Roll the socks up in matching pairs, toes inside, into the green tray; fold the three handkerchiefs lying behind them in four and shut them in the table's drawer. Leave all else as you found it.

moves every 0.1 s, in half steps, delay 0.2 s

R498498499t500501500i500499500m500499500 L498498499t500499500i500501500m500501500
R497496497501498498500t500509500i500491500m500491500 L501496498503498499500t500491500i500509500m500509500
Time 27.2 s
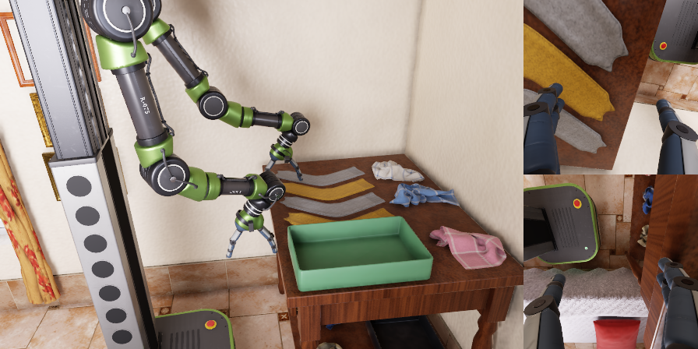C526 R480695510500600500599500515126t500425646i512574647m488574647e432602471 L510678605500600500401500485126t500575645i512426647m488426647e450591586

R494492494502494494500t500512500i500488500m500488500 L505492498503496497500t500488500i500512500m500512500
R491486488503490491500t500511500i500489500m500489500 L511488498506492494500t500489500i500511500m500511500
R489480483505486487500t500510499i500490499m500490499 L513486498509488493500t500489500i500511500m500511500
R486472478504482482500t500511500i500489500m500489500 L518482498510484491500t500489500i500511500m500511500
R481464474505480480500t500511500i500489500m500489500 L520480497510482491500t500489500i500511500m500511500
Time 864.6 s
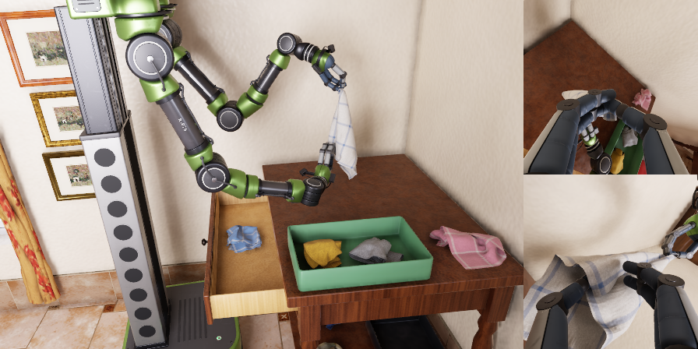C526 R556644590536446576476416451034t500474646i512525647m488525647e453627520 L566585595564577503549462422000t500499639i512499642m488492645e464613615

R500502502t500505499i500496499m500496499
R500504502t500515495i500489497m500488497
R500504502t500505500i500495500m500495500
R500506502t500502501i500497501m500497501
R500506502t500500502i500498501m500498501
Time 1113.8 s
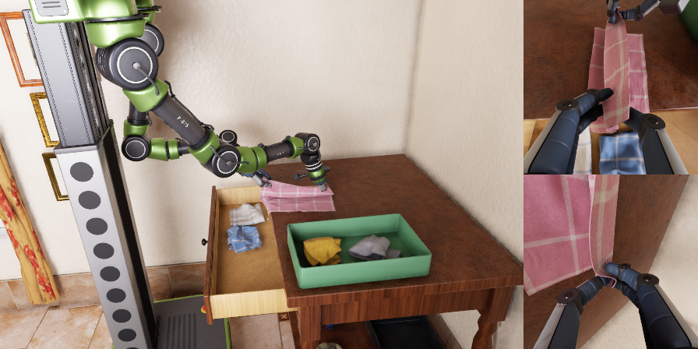C526 R549678589528572563486438577000t500495646i512502647m488505648e460615519 L497678591571571497494503400000t500498640i512495645m488494645e375629592

R497530479500504500500 L498528486
R499526482 L496526487500502500500
R498522486 L498522490
R498516490 L497516491500502500500
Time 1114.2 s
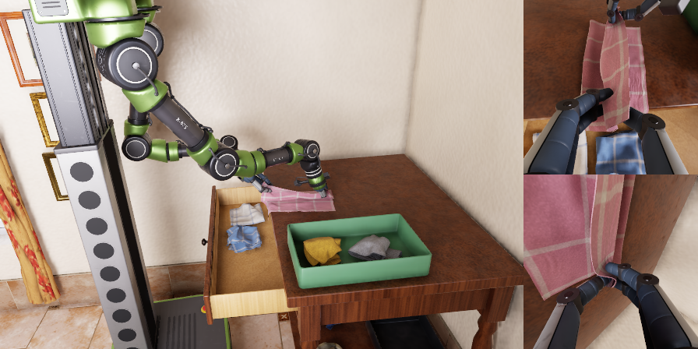C526 R549683586529572563487438577000t500495646i512502647m488505648e459616517 L497683589570571496492503400000t500498640i512495645m488494645e375629593

hold
L496504497
hold
hold
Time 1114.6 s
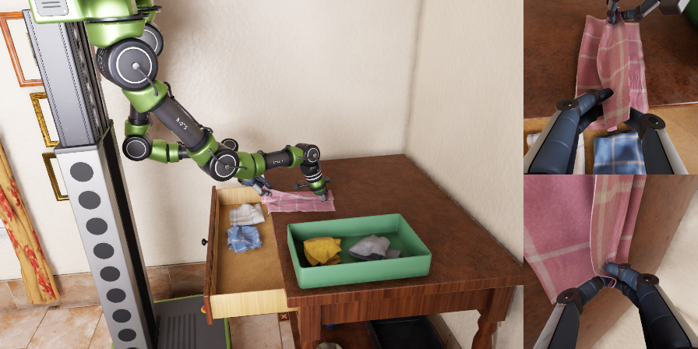C526 R549686584529572563487438577000t500495646i512502647m488505648e459616517 L497686588570571496491502400000t500498640i512495645m488494645e376629593

hold
R498500498 L496500497
R495502495 L495500495
R491502493500502498500 L491502493
R489504492 L489502490
R485504492 L485504492500500498500
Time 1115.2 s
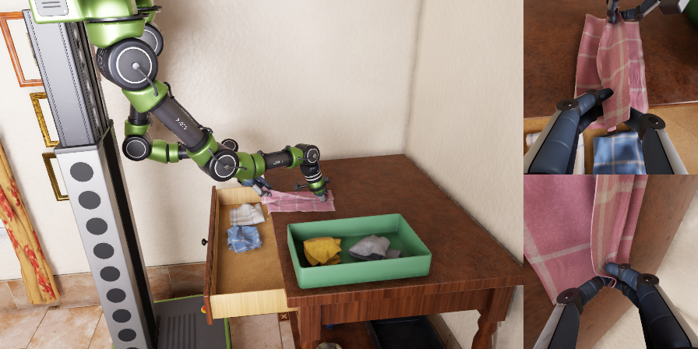C526 R548686584529572563487438577000t500495646i512502647m488505648e459617516 L497686588570571495491502400000t500498640i512495645m488494645e376629593

R485502494 L483502493
R484502496 L482502495
R482502495 L482502495
R482502497 L480502497
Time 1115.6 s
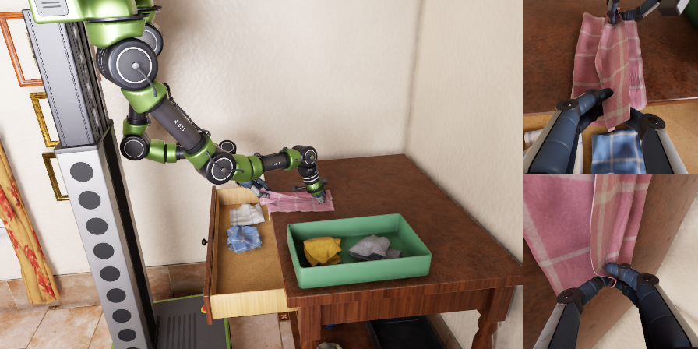C526 R547687583530572563488438577000t500495646i512502647m488505648e457618515 L495687587571571496491503400000t500498640i512495645m488494645e374628593

R480500497 L480502497
R482500497 L480500497
R482500497 L480500497
R484500498 L482498497
